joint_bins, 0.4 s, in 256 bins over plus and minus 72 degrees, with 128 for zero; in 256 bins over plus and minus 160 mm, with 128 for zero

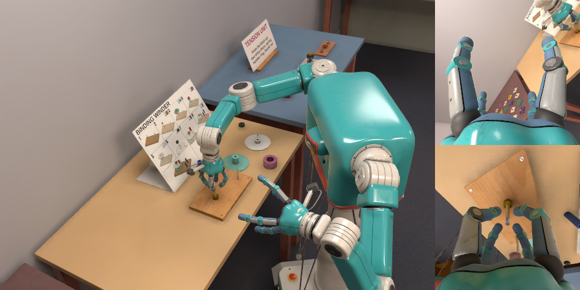R joints 83 15 -64 68 -101 95 -8, 493 5 92, -1 0 -100, -26 -97 0, 32, tips 0 -23 123, 22 0 123, 0 22 123, -22 0 123. L joints 14 53 50 120 -74 78 -118, 382 416 396, 74 -67 -9, -67 -70 -25, 126, tips 0 73 123, 73 0 123, 0 -73 123, -73 0 123. Torso joints 444. Base. Camera 481 1189 1216, -1 -78 -62, -100 7 -7

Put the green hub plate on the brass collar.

131 129 131 128 130 132 128 68 128 128 128 128 128 128 128 128 128 128 128 128 128 128 128 128 128 128 128 255 128 128 128 128 128 128 128 128 128 128 128 128 128 128 128 128
